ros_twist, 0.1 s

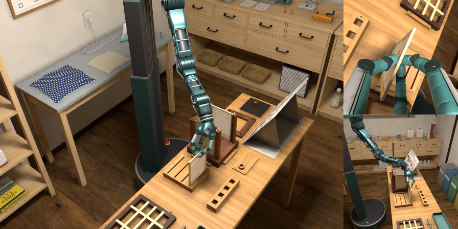R 324 -582 193, -24 -52 -82, -91 41 0, 7, tips 0 -14 153, 10 6 152, -8 5 154. Base. Camera 569 -1746 1407, -23 74 -63, 97 25 -5

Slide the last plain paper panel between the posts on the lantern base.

twist: {linear: {x: 0.000, y: 0.000, z: 0.000}, angular: {x: 0.00, y: 0.00, z: 0.00}}
gripper: {position: 0.000}
thumb: {thumb_x: 0.000, thumb_y: 0.035, thumb_z: -0.014}
index: {index_x: -0.036, index_y: -0.023, index_z: -0.024}
middle: {middle_x: 0.042, middle_y: -0.026, middle_z: -0.029}
cmd_vel: {linear: {x: 0.000, y: 0.000}, angular: {z: 0.00}}
